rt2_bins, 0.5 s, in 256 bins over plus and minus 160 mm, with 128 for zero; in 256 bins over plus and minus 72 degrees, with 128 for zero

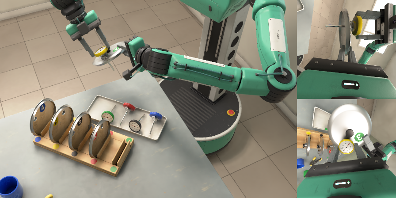R 659 -15 313, -15 55 -82, -85 36 40, 51. L 589 25 300, -4 -94 -35, 3 -35 94, 11. Camera 1144 724 1095, -45 -45 -77, -72 70 1

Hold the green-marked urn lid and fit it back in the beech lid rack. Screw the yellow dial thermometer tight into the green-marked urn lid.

0 127 128 128 87 172 30 141 128 128 128 128 128 128 255
